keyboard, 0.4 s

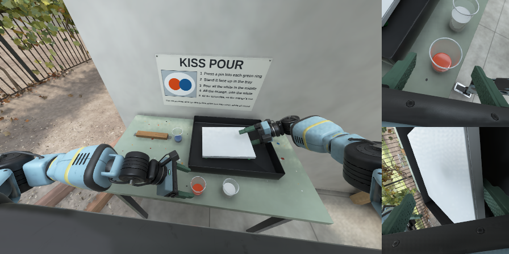R 280 504 437, -85 52 7, 51 86 -3, 98. L -9 477 199, 71 69 9, 13 -1 -99, 85. Base. Head 6 44. Camera 580, 0 69 72, 100 0 0

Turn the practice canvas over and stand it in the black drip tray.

R> a3 f10 w1 l3 z12
